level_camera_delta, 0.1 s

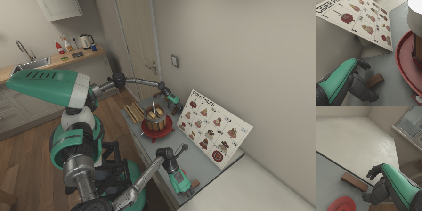R 43 767 277, 7 100 4, 52 -1 -85, 44, tips 15 17 124, 23 76 125, 6 76 125, -10 40 66, -21 39 59. L 42 785 873, -1 100 0, -89 -1 46, 79, tips 15 -2 124, 23 -94 127, 6 -97 125, -10 -40 66, -21 -39 59. Base. Camera 831, -7 64 76, 99 11 0

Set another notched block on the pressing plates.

R500500500500500500499t500500500r500500500l500500500 L500520501500500500484t500488500i500505498m500512500r500500500l500501500 B500500500
